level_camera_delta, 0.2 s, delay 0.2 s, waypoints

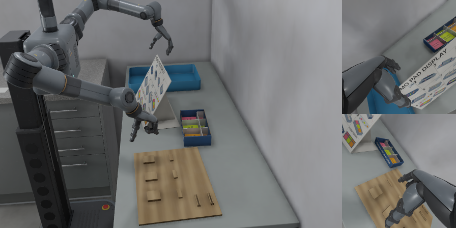R -123 735 1183, -8 100 -5, 86 9 50, 71, tips 17 -13 122, 29 105 124, 6 43 75, -13 40 67. L -79 588 1856, -37 93 -4, -92 -38 -10, 83, tips 16 3 124, 28 -96 124, 6 -96 125, -17 -96 121. Base. Camera 909, -1 47 88, 100 3 0

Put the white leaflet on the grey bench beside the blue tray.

R499501499500499500499t500500500i500500500m500501500r500500501 L483492580500500496499t500500500i500500500m500500500r500500500 B500500500
